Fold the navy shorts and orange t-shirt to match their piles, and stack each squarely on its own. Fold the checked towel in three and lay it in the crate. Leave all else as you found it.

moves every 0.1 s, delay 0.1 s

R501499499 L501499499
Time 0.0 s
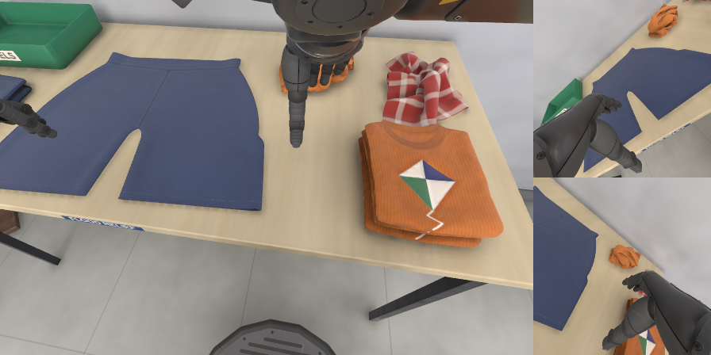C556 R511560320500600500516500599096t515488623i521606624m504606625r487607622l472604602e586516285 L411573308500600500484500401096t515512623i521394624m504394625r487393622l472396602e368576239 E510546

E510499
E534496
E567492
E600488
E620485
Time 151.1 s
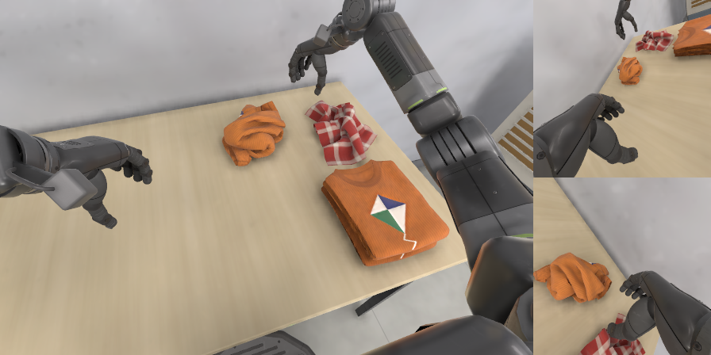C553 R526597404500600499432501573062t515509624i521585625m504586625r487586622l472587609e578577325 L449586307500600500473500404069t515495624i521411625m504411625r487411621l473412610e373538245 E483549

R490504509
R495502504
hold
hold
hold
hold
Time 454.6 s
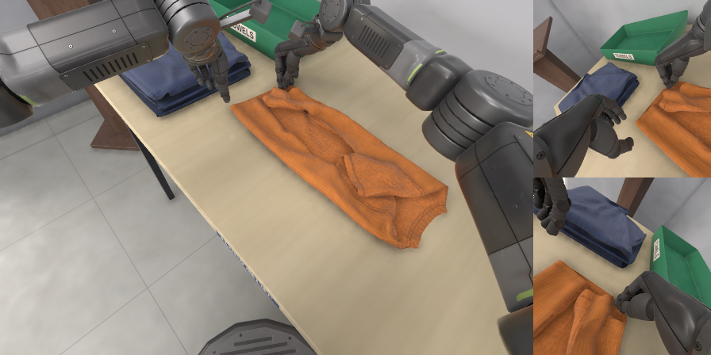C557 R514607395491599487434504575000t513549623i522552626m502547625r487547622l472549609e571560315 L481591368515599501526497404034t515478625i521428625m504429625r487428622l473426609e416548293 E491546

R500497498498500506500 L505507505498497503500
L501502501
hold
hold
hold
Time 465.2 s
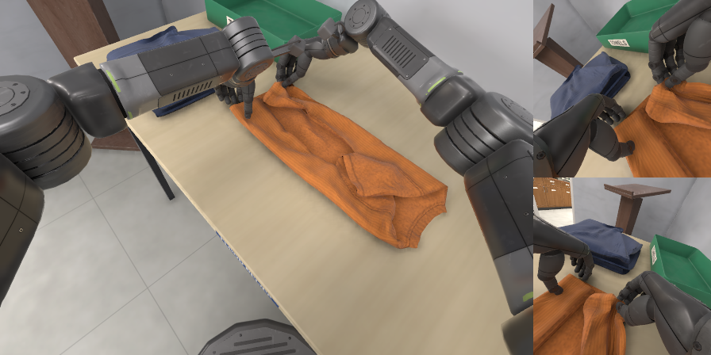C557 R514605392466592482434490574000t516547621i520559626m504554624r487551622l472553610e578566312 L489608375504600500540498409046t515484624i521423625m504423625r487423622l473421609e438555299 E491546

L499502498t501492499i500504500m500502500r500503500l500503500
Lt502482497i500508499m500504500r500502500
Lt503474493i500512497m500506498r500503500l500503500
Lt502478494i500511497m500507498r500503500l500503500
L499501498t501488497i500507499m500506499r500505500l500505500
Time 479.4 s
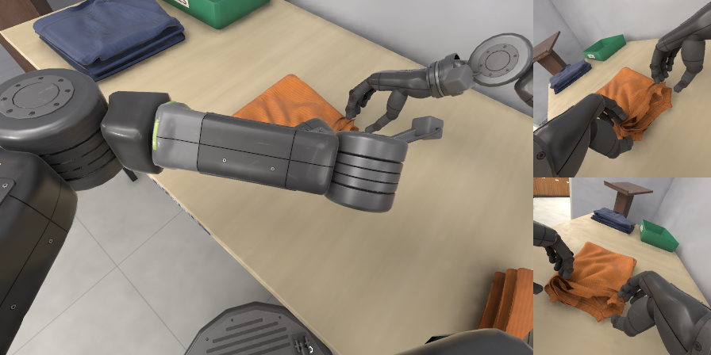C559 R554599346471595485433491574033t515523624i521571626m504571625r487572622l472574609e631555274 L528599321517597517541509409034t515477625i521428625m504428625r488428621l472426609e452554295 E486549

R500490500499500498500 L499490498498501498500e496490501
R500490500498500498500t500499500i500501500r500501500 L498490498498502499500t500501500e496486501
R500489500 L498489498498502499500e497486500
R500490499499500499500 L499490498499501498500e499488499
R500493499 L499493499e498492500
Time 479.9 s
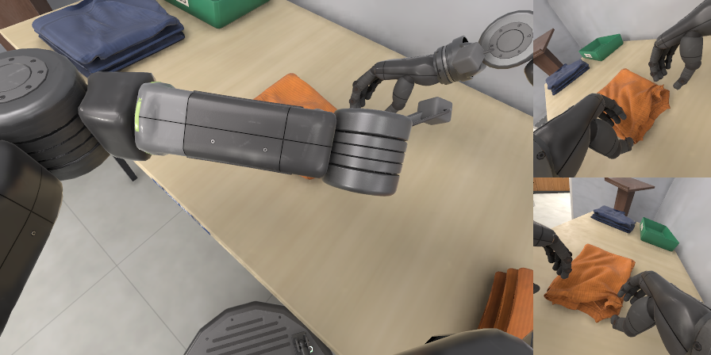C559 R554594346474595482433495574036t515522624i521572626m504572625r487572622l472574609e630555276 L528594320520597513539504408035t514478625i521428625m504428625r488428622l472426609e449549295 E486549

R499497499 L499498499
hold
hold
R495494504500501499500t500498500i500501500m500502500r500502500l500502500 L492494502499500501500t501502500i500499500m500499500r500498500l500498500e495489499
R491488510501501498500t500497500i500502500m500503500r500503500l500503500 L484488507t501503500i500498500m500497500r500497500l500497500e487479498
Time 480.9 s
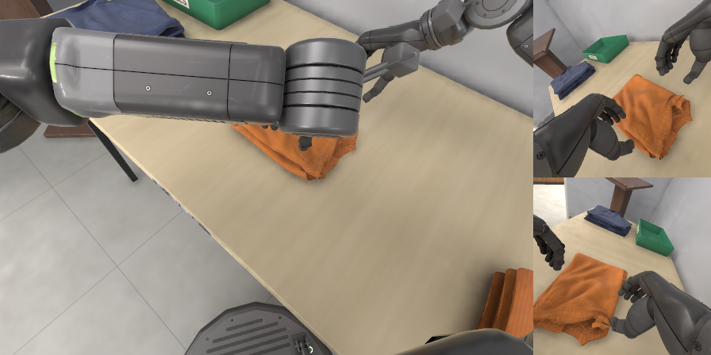C559 R547584357479597485435498576043t514518624i521576626m504576625r487577622l472578610e622556289 L515584327519598510539502408043t515482625i521424625m504424625r488424622l472422610e436538293 E486549

R480476524502502496500t501498500i500502500m500502500r500502500l500502500 L466475517499500501500t500502500i500499500m500498500r500498500l500498500
R481479522502502496500t500495500i500505500m500505500r500505500l500505500 L469478515499500501500t500506500i500495500m500495500r500495500l500495500
R484481519502501497500t500498500i500501500m500502500r500502500l500501500 L473482514499500501500t500502500i500498500m500499500r500499500l500499500
R488485514502501498500t500496500i500504500m500504500r500504500l500504500 L479486511499500501500t500504500i500496500m500496500r500496500l500496500
R492489509t500497500 L485489507499500501500
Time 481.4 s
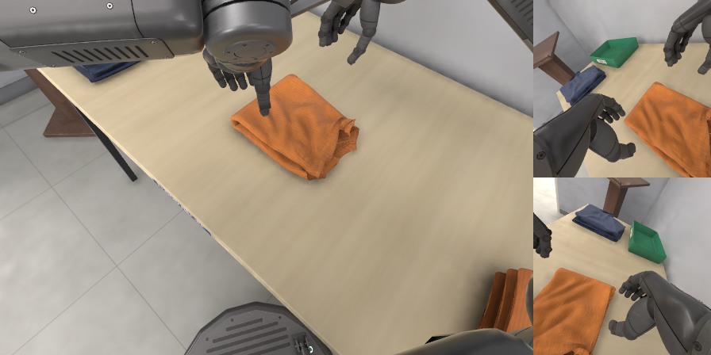C559 R537573369485598488437500578055t515512624i521582626m504582625r487582622l472585610e610553303 L499573336517598508538500408055t515488625i521418625m504418625r487418622l472415610e423530288 E486549

R495494503 L492494502i500498500
hold
hold
hold
hold
R494502502501500499500t500501500r500499500l500499500 L498501500i500501500m500501500r500501500
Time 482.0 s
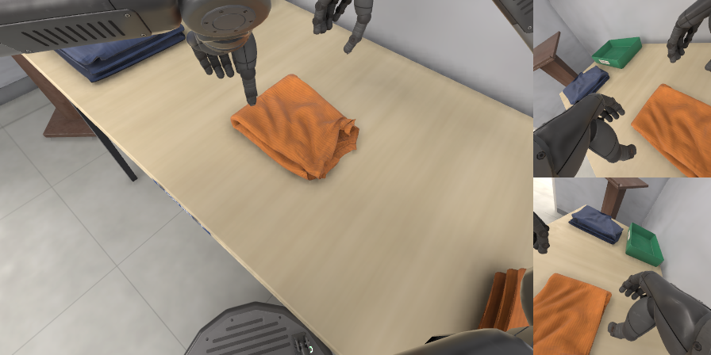C559 R535571372486598489438500578060t515509624i521584626m504584625r487585622l472587610e607551305 L495571338516598507538500408059t515490625i521416625m504416625r487415622l472413610e420529287 E486549

R489505505501499498500t500504500i500498500m500497500r500497500 L496503501t500497500i500503500m500503500r500503500l500502500
R482510508501497497500i500499500m500499500r500496500l500495500 L493506503t500495500m500501500l500503500
R478514510501497497500t501511500i500495500m500497500r500495500l500494500 L491509503t500498500m500502500l500501500
R476518510501497496500t500504500m500496500l500497499 L490511504t500497500i500502500r500503500l500504499
R478519509502496496500t500504500i500495500m500495500r500495500l500497499 L490511504t501490499i500506500m500504499r500505500l500506500
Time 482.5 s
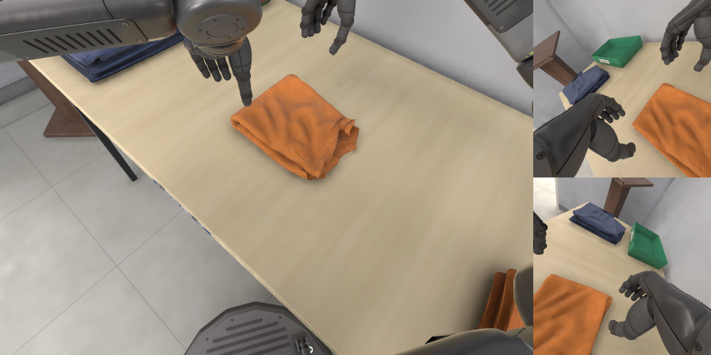C559 R529575376489599490435501576054t515514624i521582626m504582625r487581622l472582610e601552309 L492573339516598506538500408054t515487625i521419625m504417625r487418622l472416610e419531287 E486549

R480520508502496497500t499503500i500495500m500495500r500495500l500496500 L490510504t500496500i500505500m500505500l500503500
R482523507502496497500t500503500i500495500m500495500r500494500l500494500 L490510504t500497500i500503500m500502500r500505500l500505500
R483525505502496497500t500503500i500494500m500495500r500495500l500494500e486506507 L490511505t500489498i500507499m500505499
R485525504502496497500t500504500i500495500m500495500 L490511505t500497500i500504500m500504500r500504500
R488523502502496497500t500505499i500497499m500498499 L490510504m500505500r500503500l500503500
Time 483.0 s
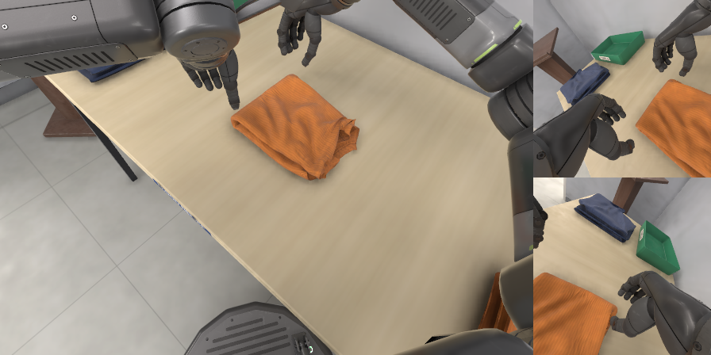C559 R519587380496600492430503571040t515520624i521574626m504575625r487573622l472575609e592556314 L488580342516598507538500408042t515480624i521425625m504422625r488424622l472423609e415536286 E486549

R491521500502497498500t501513498i500493499m500496499 L492508503t500503501i500501501m500504501r500503500e494503498
R494516499502498499500t500499500i500499500m500499500 L494506502t500496500i500502500m501500500
R497511499502498499500t500504500i500496500m500498500 L496503501t501490498i500505499m500501499
R498504499t499494501i500502500m500500501 Lt500501500i500501500m500501500
R499501499i500502500 Lt500504500i500499500
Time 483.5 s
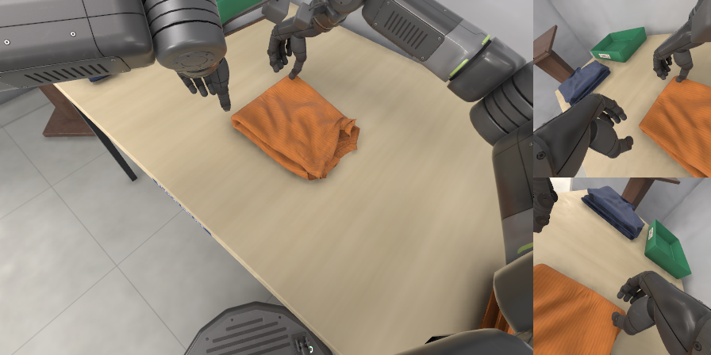C559 R515597381500600495426503568029t515526624i521569625m504571625r487572622l472574609e590560315 L484584344516598507538500408031t515474624i521430625m504427625r488428622l472426609e413537285 E486549

R499499499 Lt499506501
hold
hold
R499502499
R499506499
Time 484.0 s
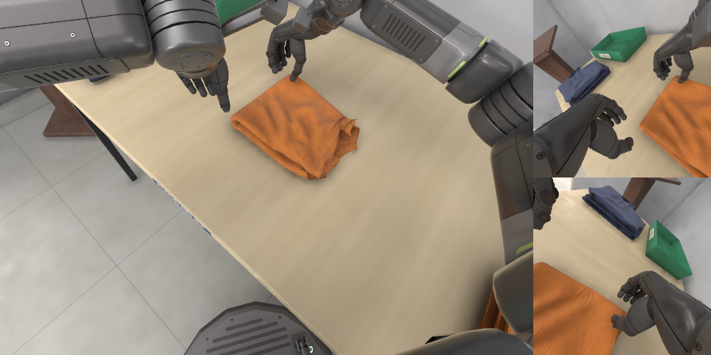C559 R515598381500600496426503567033t515523624i521570625m504571626r487572622l472574609e590560315 L484584344516598507538500408034t515478624i521429625m504428625r488428622l472426609e413537285 E486549

R500508499
R500508499
R500507499
R499508499
R499508499
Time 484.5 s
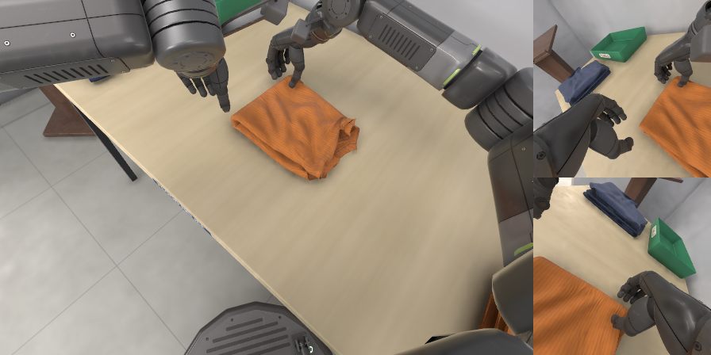C559 R515603381500600496426503567033t515523624i521571625m504571626r487572622l472574609e590562315 L484584344516598507538500408034t515478624i521429625m504428625r488428622l472426609e413537285 E486549

R499508498
R499508498
R500507499
R500505499
Rt501500500
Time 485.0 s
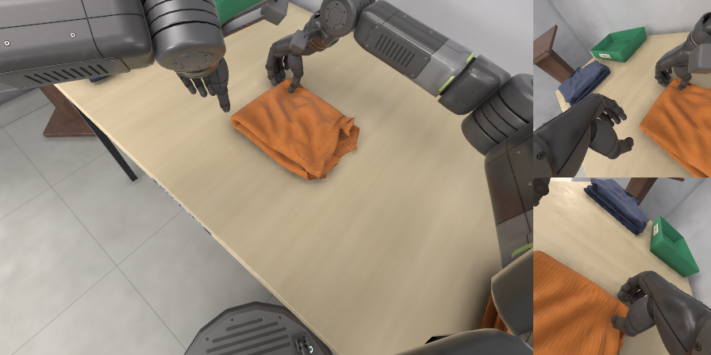C559 R515607382500600496426503567033t515523624i521571625m504571626r487572622l472574609e590564315 L484584344516598507538500408034t515478624i521429625m504428625r488428622l472426609e413537285 E486549

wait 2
Rt501500501
Rm500499499r500496500l500496500
R500503498t501505499i500497499m500497499r500493500l500493500
R501504497t500502500i500498500m500497500r500497500l500498500 L499499499
Rt500504499i500499500m500499500r500497500l500497500
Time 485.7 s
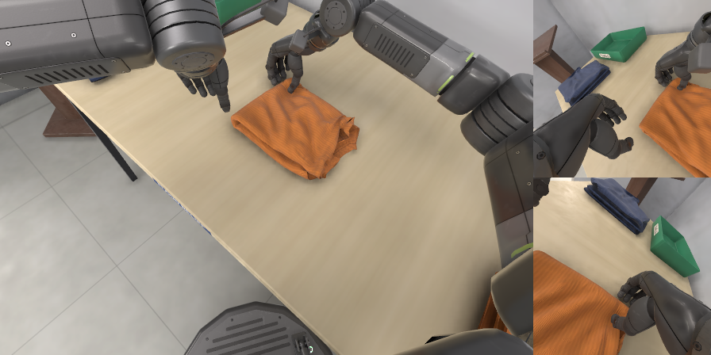C559 R515607382500600495426503567030t515524624i521569625m504569625r487567622l472569609e589564315 L484584344516598507538500408034t515478624i521429625m504428625r488428622l472426609e413537285 E486549

R501503497t501511498i500496500m500499500
Rt500503500i500497500m500496500
R501503498t500499501i500496500r500497500l501497500
R501503498t500495501i500497500m500495500
R501503497i500496500m500495500r500496500l500496500
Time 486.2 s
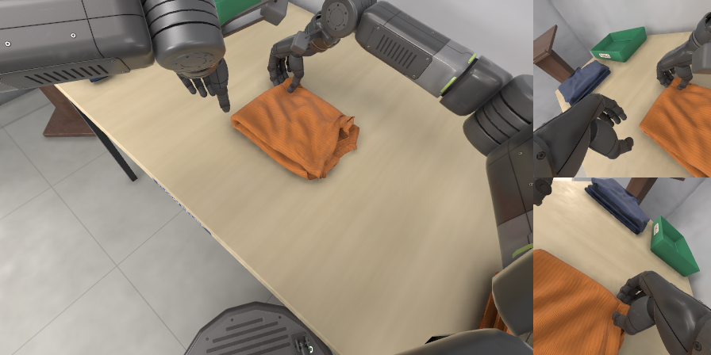C559 R516607381500600496426503567022t515528624i521565625m504564625r487564622l473566609e590564314 L484584344516598507538500408034t515478624i521429625m504428625r488428622l472426609e413538285 E486549

R502503497i500496500l500497500
R502503497i500496500m500496500r500496500l500496500
R502503497i500496500m500497500
R502503497i500496500m500495500r500496500l500496500
R503503497i500495500
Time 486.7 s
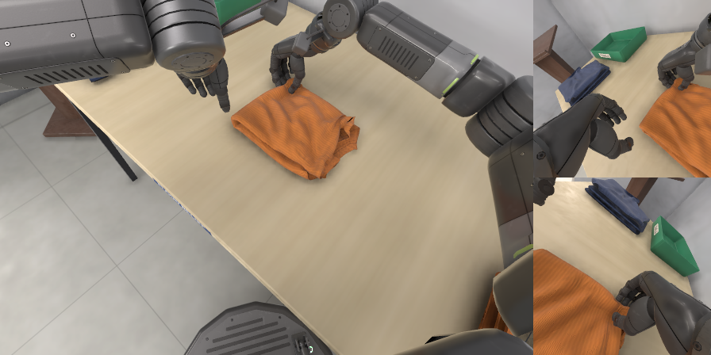C559 R516607380500600496426503567018t515527623i521560625m504560626r487559622l473561609e591564314 L484584344516598507538500408034t515478624i521429625m504428625r488428622l472426609e413537285 E486549

R503503497t501510498i499495498m500496498r500495500l500495500
R502503497t502523494i499489496m500494497l500496500
R501503497t503531489i499485494m501492496r500496499l500496500
hold
Ri499488495m501493498r500497500l500498500
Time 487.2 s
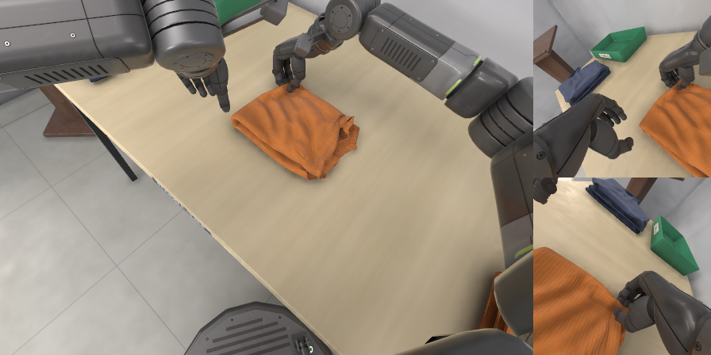C559 R517607380500600496426503567004t516536622i521554624m504555624r487554622l472555609e592564314 L484584344516598507538500408034t515478624i521429625m504428625r488428622l472426609e413537285 E486549

Rt502523490i499487494m500492497r500497500l500498500
Rt502524490i499486494r500497500l500497500
R500503498t503525490i500485495m500491497r500497500
hold
Rt503525489i500484493r500498500l500498500
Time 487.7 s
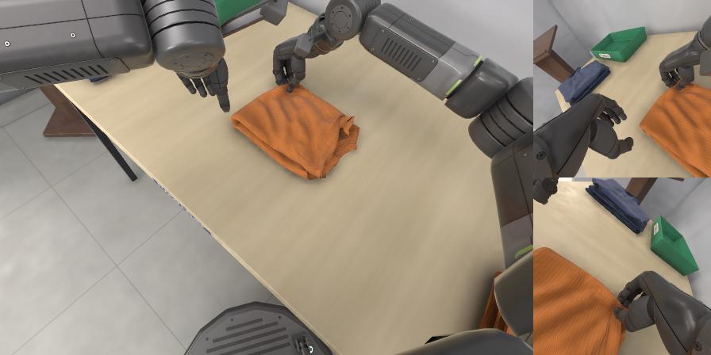C559 R517607380500600496426503567003t516536623i521554625m504554625r487550622l472552609e592564313 L484584344516598507538500408034t515478624i521429625m504428625r488428622l472426609e413537285 E486549

Rt503527488i498483493m501489496r501497499l500497500
R500502498
hold
R500500498i503483493
Rt503528488i503483493m500490495r500499500
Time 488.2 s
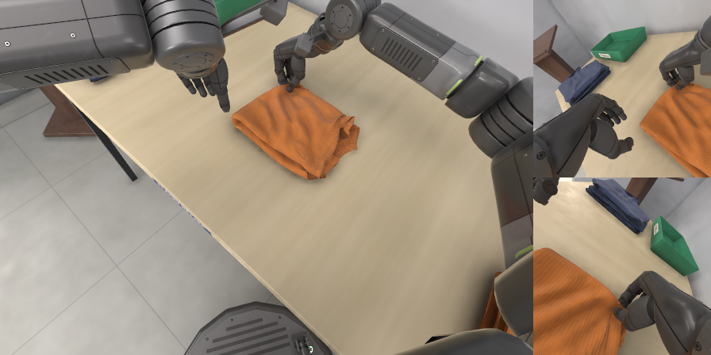C559 R517607380500600496426503567002t516536623i516553625m505552626r488548622l472549609e592564313 L484584344516598507538500408034t515478624i521429625m504428625r488428622l472426609e413538285 E486549

R500499499
hold
Ri503482492m500489495
Rt503529487
hold
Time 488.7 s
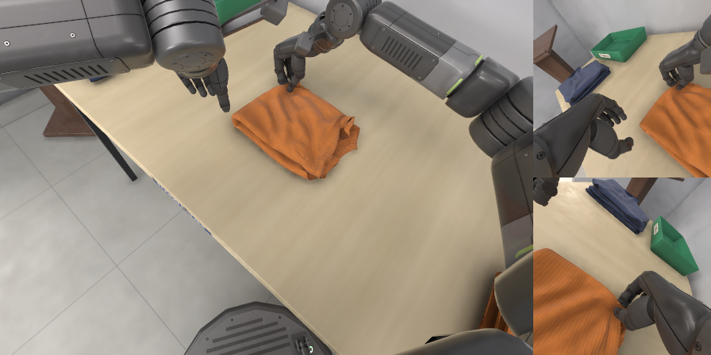C559 R517606380500600496426503567002t516536623i519554625m505552626r488548622l472549609e592564313 L484584344516598507538500408034t515478624i521429625m504428625r488428622l472426609e413537285 E486549

hold
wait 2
R500500498499500501500 L501501501500499501500
R500499498499500503500 L503503503499498501500
R501498499498500504500 L506506506498497502500
R501497500498500505500 L508507508498497502500
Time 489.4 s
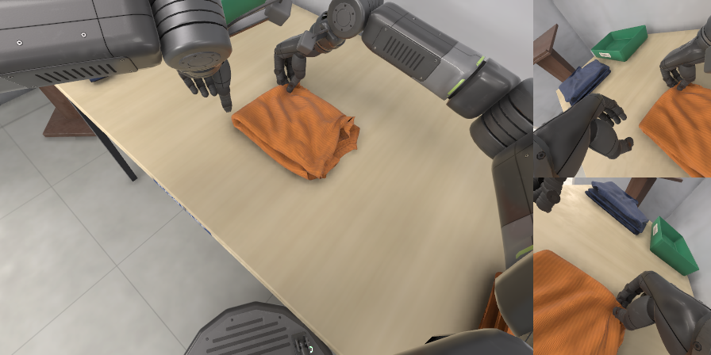C559 R517606379497600495426502567002t517536624i521553626m505552626r488548622l472549609e593564313 L485585345515599506540499408034t515478624i521429625m504428625r488428622l472426609e414538286 E486549

R501496500498499506500 L508508508498497502500
R501496500498499507500e502500499 L506509508498496502500
R500496500497500507500i498481492 L506510508497496503500
R500496500497500506500 L506510508497496503500
R500497499497499506500 L506511507498496502500
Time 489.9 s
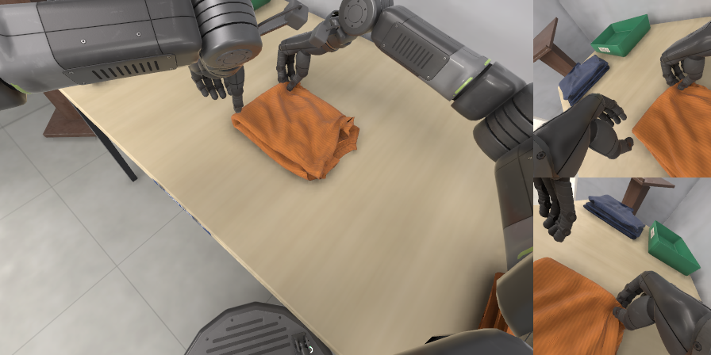C559 R517605380485598489426496567002t517536624i521553626m505552626r488548622l472549609e594566312 L489591351510600501547496412034t515478624i521429625m504428625r488428622l472426609e425540290 E486549

R501496500497499506500t502530487m499488495 L505510507498495501500
R501496500497499505500 L505511507498495501500
R500497499497499505500m500488494 L505511506498496501500
R500498499497499505500t502531486i499479491 L504511505498496501500
R500498499497499504500m503489494 L502508504499496501500
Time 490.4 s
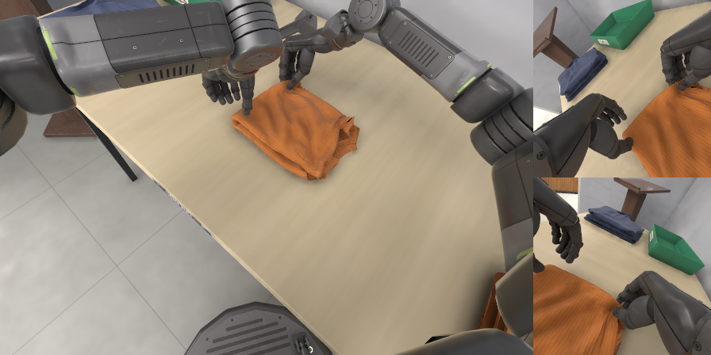C559 R517604380477596484425493566001t517536624i520554626m501550626r488547622l472549609e594567311 L491597354508600498553494415034t515478624i521429625m504428625r488428622l472426609e432543292 E486549

R500498499498500503500 L502506503499497501500
R499498499499500502500t502532486 L501504502
L500502500
hold
Rt502532485i499478490m504488494 L499499499
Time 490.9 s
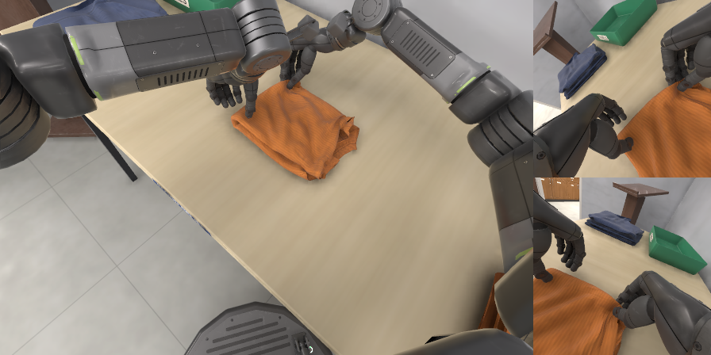C559 R517603380473594481425492565001t517536624i520554626m501550626r488547622l472549609e594568311 L492600356507600496556493417034t515478624i521429625m504428625r488428622l472426609e436545293 E486549

R500499499
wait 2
Rt501533485
L500500498t500501500i500499500m500499500r500499500
L501503498
L501506498t500502500i500498500r500498500l500499500e503509501
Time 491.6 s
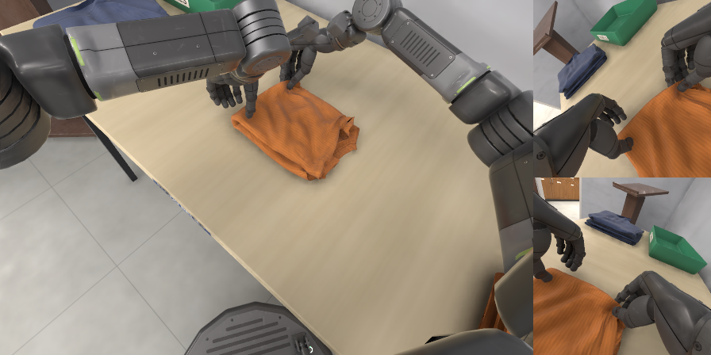C559 R517604380473594481425492565001t518536625i523553627m501550626r488547622l472549609e594568311 L492600355507600497556493417035t515478624i521428625m504428625r488428622l472426609e436545293 E486549

L501507498501500501500m500499500r500499500e502512501
L500508498e502511501
L500508498
R499498499500500501500 L499506499
L499507499
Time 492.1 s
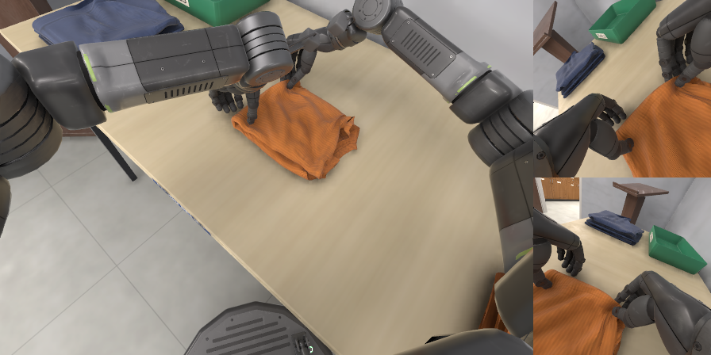C559 R517603380473594481425492565001t518536625i523553627m501550626r488547622l472549609e594568311 L493605355506600497556495417037t515479624i521427625m504427625r488426622l472425609e436549293 E486549

L499506499
hold
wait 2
Lt501500500r500503500l500503500
L500502498t501494500i500502500m500502500r500505500l500505500
Lt500498500i500501500r500502500l500502500
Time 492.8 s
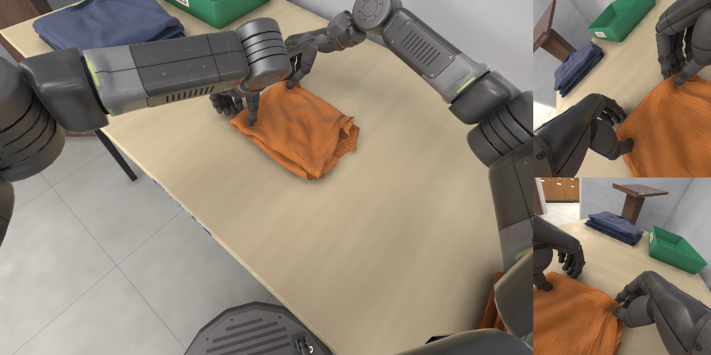C559 R517603380472594481425491565001t518536625i523553627m501550626r488547622l472549609e594569312 L493606355506600497556494417038t515480624i521427625m504427625r488427622l472425609e436550294 E486549

L500501497t500496500i500504500m500505500r500504500l501503500
L500502497t501496500i500504500m500505500
Li500504500m500505500r500504500l500504500
L500502498t501496500i500504500m500504500r500503500
Lt501496500i500504500m500505500r500504500l500504500
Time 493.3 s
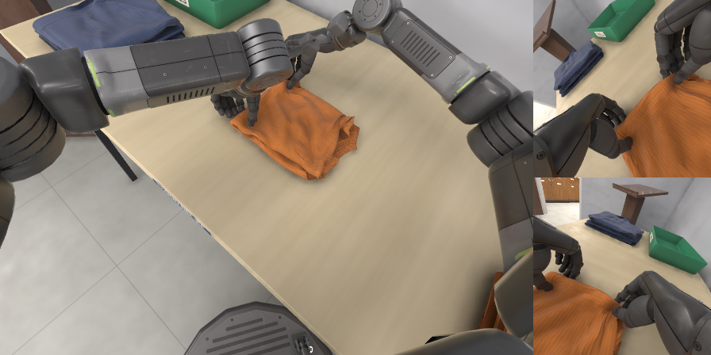C559 R517603380472594481425491565001t518536625i523553627m501550626r488547622l472549609e594569312 L493606355506600497556494417029t514476624i521431625m504433625r488433622l473430609e436551294 E486549

L500502498t501496500i500504500
Lt501495500i500505500m500505500r500504500l500504500
L500502497i500505500m500503500l500503500
Lt501494500i500505500m500504500r500504500l500505500
Lt501497499i500502499m500501499r500504500l500504500
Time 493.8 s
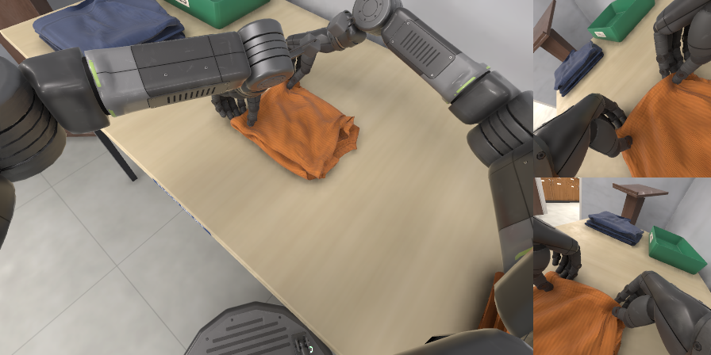C559 R517603380472594481425491565001t518536625i523553627m501550626r488547622l472549609e594569312 L494606354506600497556494417022t514474625i521436626m504438626r488438622l472436609e437550294 E486549

L500502498t502485496i500507498m500505498r500506500l500506500
L500503497t503473491i499513496m500508497
Lt504468488i499515495m501509497
L500502498r500502500
Li500513494m501507497r500502500l500502500
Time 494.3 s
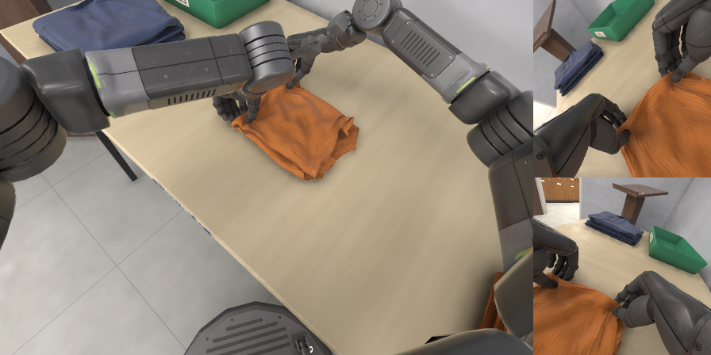C559 R517603380472594481425491565001t518536625i523553627m501550626r488547622l472549609e593569312 L494606354506600497556494417004t516462622i520443624m504443624r488444622l472443609e436551294 E486549

L500501498t502478490m500508497r500502500
L500501498t502478490i499515494r500503500l500502500
Li499515495
Lt502477490m500509497l500501500
Ll500502500
Lt503476490i499516494m500509497r500502499
Lt503475489m501510496r500503499l501502500
hold
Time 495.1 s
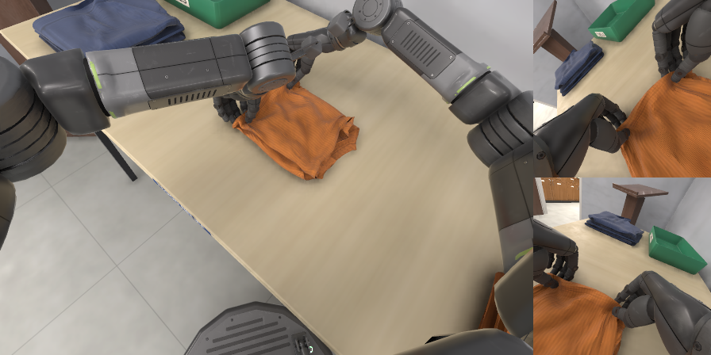C559 R517603380472594481425491565001t518536625i523553627m501550626r488547622l472549609e594568312 L494606354506600498556495418003t516461622i522443625m503444625r487447622l472446609e437551294 E486549

R500498499 Li497517493m501511496r500503500l500502500
R500496499500500499500 L500501498502499499500t502474488
R500493498501500499500 L500500497503499499500e499507500
R499490498 L499498497505499499500i500518493r501502499
R500488498501500499500 L499495496506498498500r501502499
R500487497501500499500 L499492496507498498500m501511495l501501500
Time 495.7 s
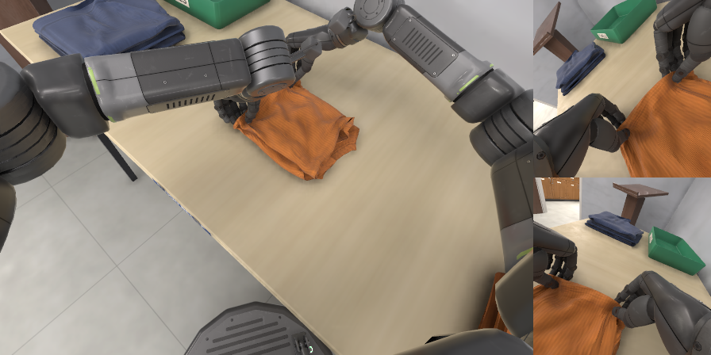C559 R517602380473595481425491565001t518536625i523553627m501550626r488547622l472549609e594567311 L494606354507600502557498418002t516461623i520443625m504445626r487449622l472449609e435552293 E486549

R501487497501500499500 L500490497507498498500t502473488r500503499
R501487497501500499500 L499489498506498498500
R501488498 L499488498505499498500
R501490498 L500487497504499498500t502472487l500501500
R500491498501500500500 L501487497503500498500i496518493m501512495
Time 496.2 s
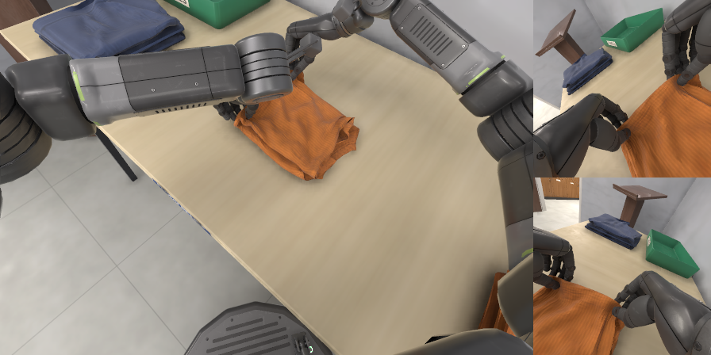C559 R518596379475595483425492565001t518536625i523553627m501550626r488547622l472549609e595565311 L494601353510599513560505420002t517461623i524444626m504445626r487450622l473450609e432551293 E486549

R500492497 L501487498503500498500
R501493497501500499500 L500487497503500499500i496518492
R501493498 L500488497503500499500t502471487i496518492m500512494r500503500l500501500
R500493498 L501488497502499498500
R499494498 L501489497502499498500i495518492
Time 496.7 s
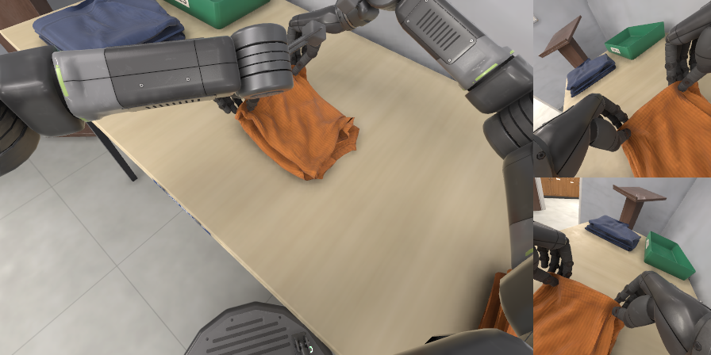C559 R519592379476596484425492565001t518536625i523553627m501550626r488547622l472549609e596563311 L495595352512597519560508421002t517462624i524445626m505445627r487451622l473451610e431549292 E486549

R500495498 L501490497502500499500t502470486r501502499
R500495498 L500492498i496519492
L500494498501500500500m501512494e501495500
hold
hold
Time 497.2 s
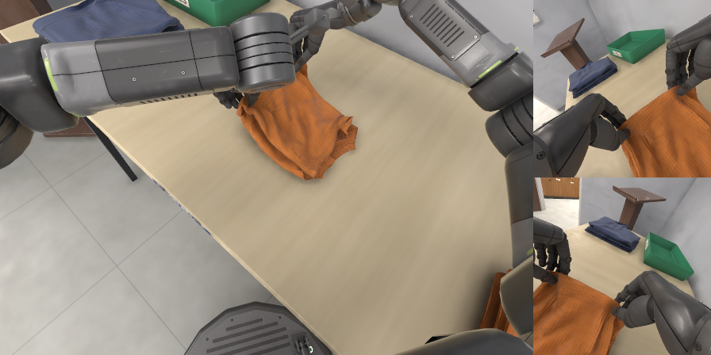C559 R519590378475596484425491565001t518536625i523553627m501550626r488547622l472549609e596563311 L495591352514597521561509421002t516462624i521444626m504446626r487452622l473451609e430547292 E486549

hold
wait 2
R500494498501500500500 L500493498
R501488497 L501487497500501500500
R502481496 L502480496
R502478495501500500500e503489500 L501476495501501500500
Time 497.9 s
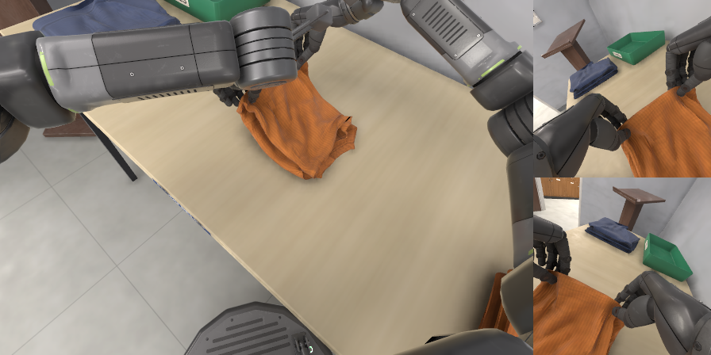C559 R519588378475596485425491565001t518536625i523553627m501550626r488547622l472549609e597562311 L496588351514597521561509421002t516462624i521444626m503446626r487452622l473451609e430545292 E486549

R502476495 L501473495501501500500
R502475495501500500500 L500474496500502501500
R500475495 L499473497e501484498
R499476495501500500500 L498474497501502500500e498484497
R498475495 L497473497501502500500
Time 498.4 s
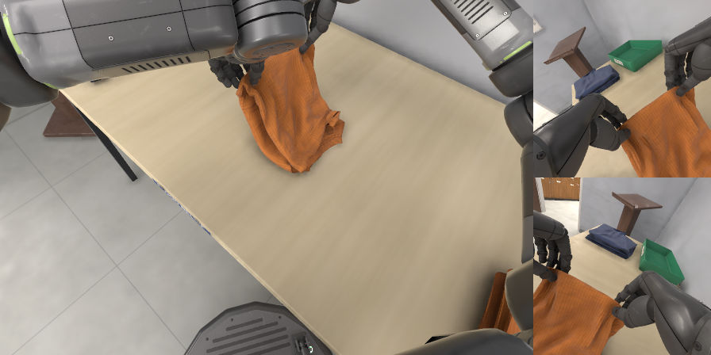C559 R521576376475596486425490565001t518536625i523553627m501550626r488547622l472549609e598557311 L497576350513597521558510419002t516462624i521444626m503446626r487452622l473451609e430538292 E486549

R498475496501501500500 L496473497501503500500
R497475497501503500500 L494473498501504501500
R497476496501504500500 L493474499501504501500
R496476495501504500500 L491474499501504500500
R496476495501504500500 L490474500501504500500
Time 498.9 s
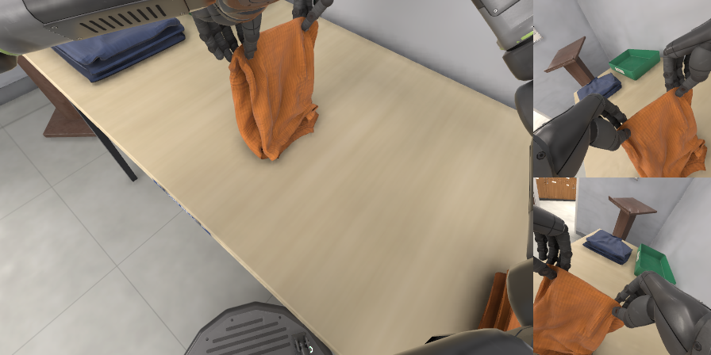C559 R520564375475596489427489567001t518536625i523553627m501550626r488547622l472549609e597552312 L495562349514597522553512416002t516462624i521444626m503446626r487452622l473451609e428532290 E486549

R495476495501504501500 L489475500501504500500
R494475495501504501500 L488476501501504500500e492487494
R493476495501504500500 L487477501501504501500
R492476494501504500500e496486501 L485477501501505501500
R491477493501505501500 L484478501501506500500
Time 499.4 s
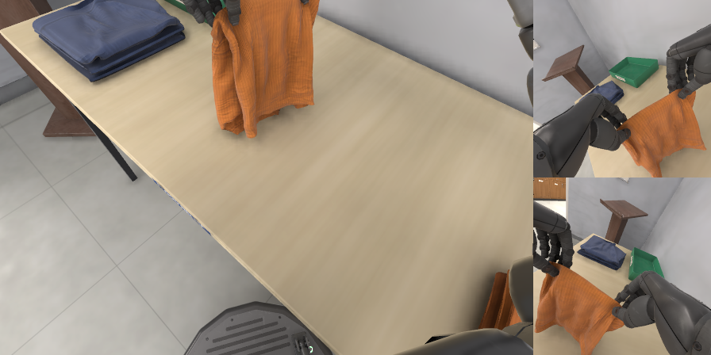C559 R517552373473596492432487572001t518536625i523553627m501550626r488547622l472549609e596546312 L489550350514596523547513413002t517462624i521444626m503446626r487452622l473451609e423525286 E486549

R491477493501505501500 L482479501501506500500
R489480494501506500500 L481482502501506500500
R487481495502506500500 L481481503502507500500
R485482495502506500500 L480483504502507501500
R483482495502507501500 L478483504502507501500
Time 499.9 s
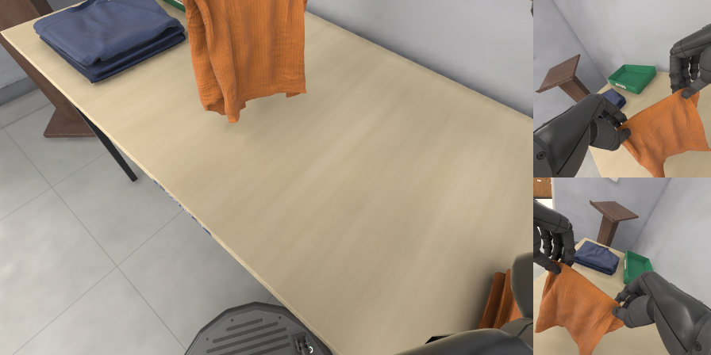C559 R512542371472596497440485578001t518536625i523553627m501550627r488547622l472549609e594540313 L480540352517596523537515408002t517462624i521444626m503446626r487452622l473451609e415524282 E486549

R482484496501507501500 L478485504501506500500
R481485497501506500500 L477486504501506500500i498520491
R480486498502505500500 L477487505501506500500
R479487498502505500500 L477489505501505500500
R478488498501506500500 L477489506501505500500
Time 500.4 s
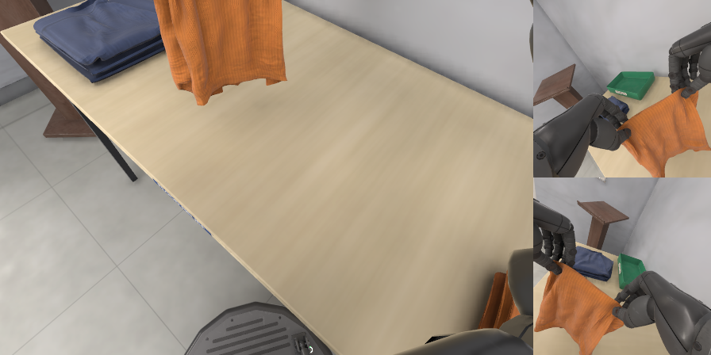C559 R503534370471596502449482584001t518536625i523553627m501550627r488547622l472549609e587535315 L469533355518596523525518405002t518462624i524444626m503446626r487452622l473451609e407524278 E486549

R478489498501506500500 L476490506502506500500i495519492
R477490497502505501500e483489503 L475491506502506500500
R477491498502505501500e483488502 L476493505501505500500
R480492498501505500500 L479494505501504500500i499520491
R482493498501504500500 L481494505501504501500m501512494
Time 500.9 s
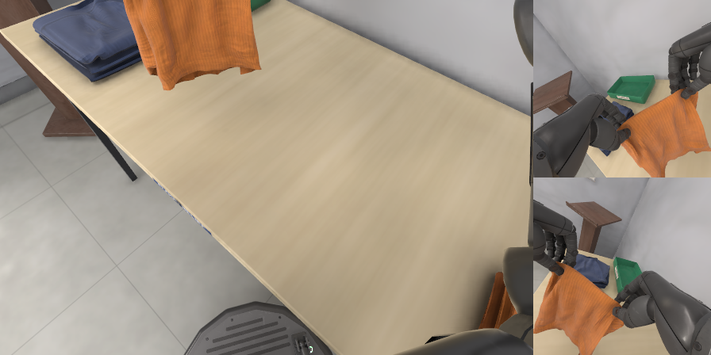C559 R491529369471595507458480588001t517536625i523553627m501550627r488547622l472549609e578528317 L457528358520595523516520403001t517462624i520444626m503446626r487452622l473451609e402526275 E486549

R487496499501503500500 L486496503501503501500
R491496499501502501500 L490497502501502500500
R496497499
L499499499
hold
